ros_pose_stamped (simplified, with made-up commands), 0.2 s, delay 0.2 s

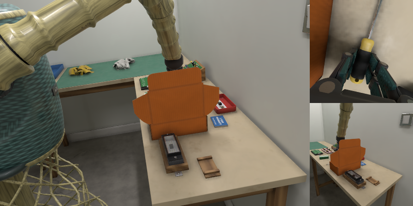R 666 246 22, -1 0 -100, 4 100 0, 31. Camera 456 -809 549, 9 90 -42, 98 -15 -12
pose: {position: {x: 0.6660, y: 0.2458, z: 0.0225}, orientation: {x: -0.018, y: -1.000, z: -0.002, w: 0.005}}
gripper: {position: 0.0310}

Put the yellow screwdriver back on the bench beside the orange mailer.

pose: {position: {x: 0.6661, y: 0.2459, z: 0.0225}, orientation: {x: -0.017, y: -1.000, z: -0.002, w: 0.001}}
gripper: {position: 0.0504}
